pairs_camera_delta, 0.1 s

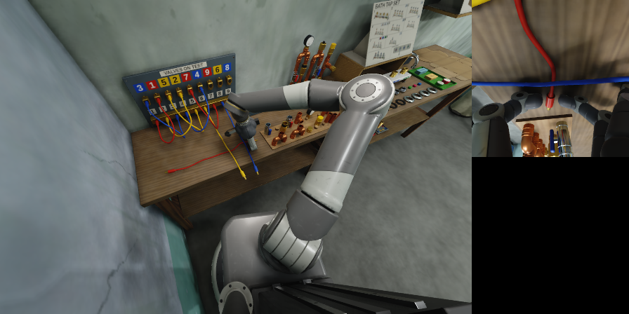R 83 -83 885, 28 43 86, -25 -83 50, 26, tips 0 -25 156, 30 125 157, 0 24 160, -30 124 157. Base. Camera 692, 0 -56 -83

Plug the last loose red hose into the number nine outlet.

position x=+0 y=+2 z=+3 rotation rx=+0.1 ry=-0.1 rz=+0.1 grip=+2 thumb thumb_x=+0 thumb_y=-2 thumb_z=+3 index index_x=+0 index_y=-1 index_z=+0 middle middle_x=+0 middle_y=+0 middle_z=+0 ring ring_x=+0 ring_y=+0 ring_z=+0 | base forward=+0 left=+0 turn_left=+0.0
